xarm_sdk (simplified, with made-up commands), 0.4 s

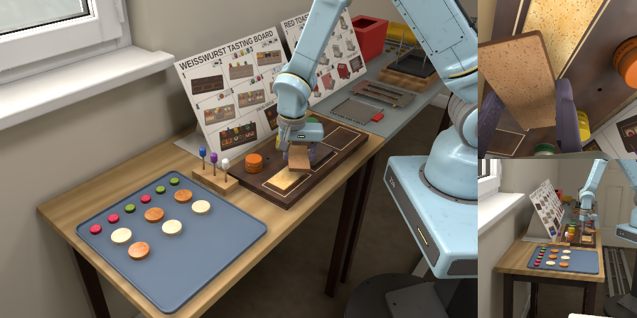R 434 -122 78, 0 0 -100, 100 -9 0, 53. Camera 586 703 647, -3 -82 -57, -100 3 0
arm.set_servo_cartesian([433.6, -122.1, 78.1, 179.8, 0.2, 84.7])
arm.set_gripper_position(629)

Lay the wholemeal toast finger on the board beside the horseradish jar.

arm.set_servo_cartesian([366.4, -199.9, 78.9, 179.7, 0.1, 69.4])
arm.set_gripper_position(624)
